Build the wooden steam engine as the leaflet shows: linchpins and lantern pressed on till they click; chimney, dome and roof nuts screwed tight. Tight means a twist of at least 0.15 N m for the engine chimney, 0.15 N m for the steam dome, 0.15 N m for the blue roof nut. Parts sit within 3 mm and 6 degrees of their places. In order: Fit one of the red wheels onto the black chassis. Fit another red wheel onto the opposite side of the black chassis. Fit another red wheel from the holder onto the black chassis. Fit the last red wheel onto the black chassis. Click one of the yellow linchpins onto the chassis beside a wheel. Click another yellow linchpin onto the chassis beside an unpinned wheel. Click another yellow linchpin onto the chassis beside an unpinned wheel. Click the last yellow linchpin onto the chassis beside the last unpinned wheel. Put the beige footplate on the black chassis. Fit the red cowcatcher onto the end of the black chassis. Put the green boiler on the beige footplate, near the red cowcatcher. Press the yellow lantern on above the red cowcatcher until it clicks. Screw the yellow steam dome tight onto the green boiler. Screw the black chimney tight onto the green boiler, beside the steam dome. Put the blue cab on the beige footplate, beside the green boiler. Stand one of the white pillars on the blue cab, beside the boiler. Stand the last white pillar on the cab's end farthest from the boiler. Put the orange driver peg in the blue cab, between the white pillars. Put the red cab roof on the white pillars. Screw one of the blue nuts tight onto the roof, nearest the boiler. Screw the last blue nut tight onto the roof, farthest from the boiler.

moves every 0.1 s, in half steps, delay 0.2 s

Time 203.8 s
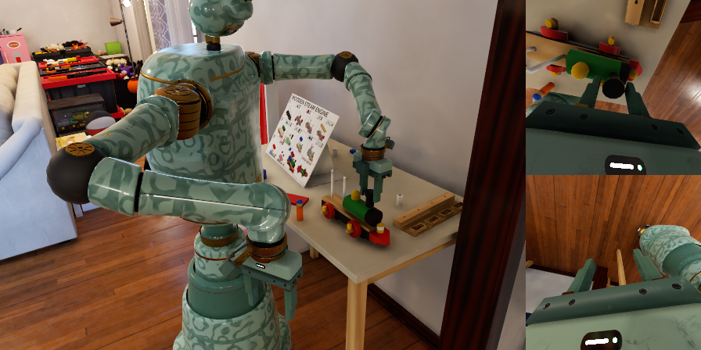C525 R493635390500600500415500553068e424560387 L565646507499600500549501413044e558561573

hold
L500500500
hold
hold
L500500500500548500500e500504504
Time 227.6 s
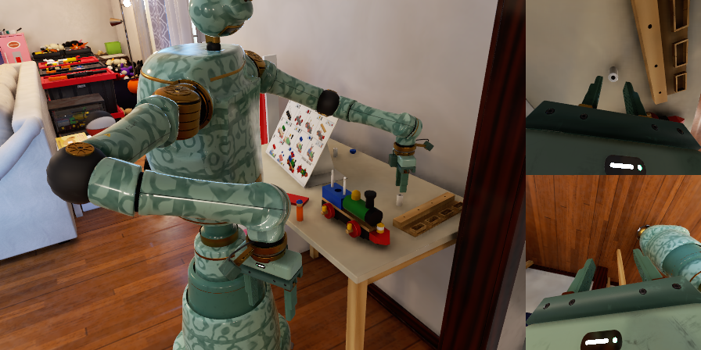C525 R493635390500600500415500553068e423560387 L603662549499600500497500400038e547596594

hold
L500514500
L500530500
L498532501
L498526501
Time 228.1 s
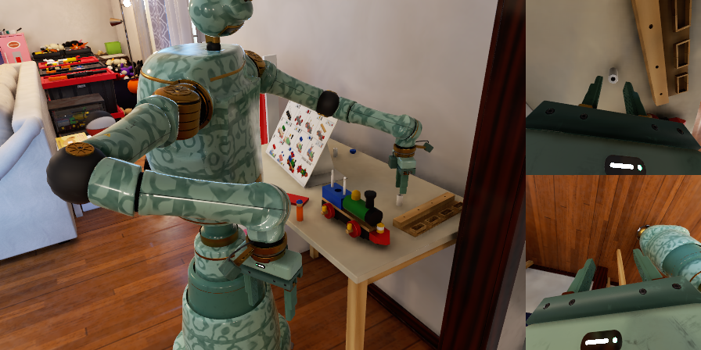C525 R493635390500600500415500553068e423560387 L603665549499600500497500400038e547596594

L500524500
L500526500
L500526500
L500522500
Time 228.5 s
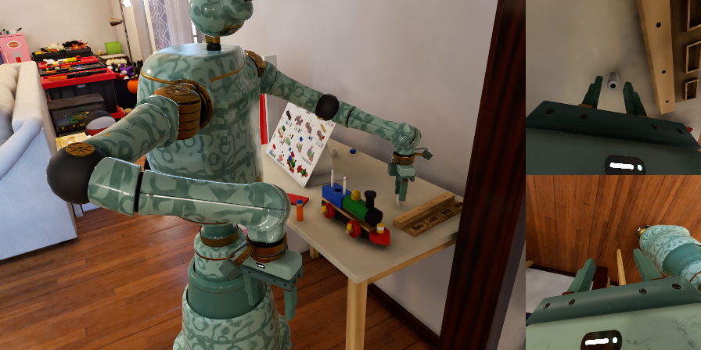C525 R493635390500600500415500553068e424560387 L603671549499600500497500400038e546599591

L498512501
hold
hold
L500498500
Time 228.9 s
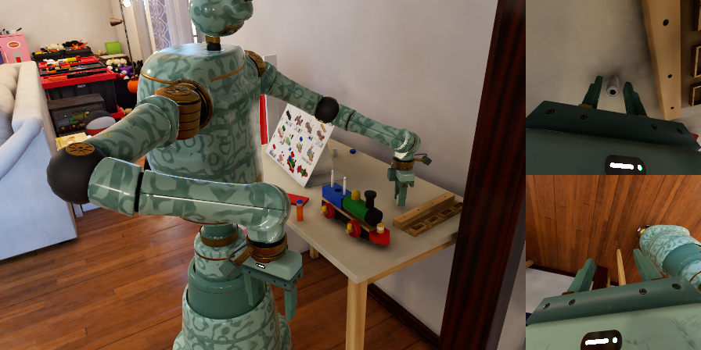C525 R493635390500600500415500553068e424560387 L602675549500600500497500400038e545600589

L500498500498500501462
hold
hold
hold
hold
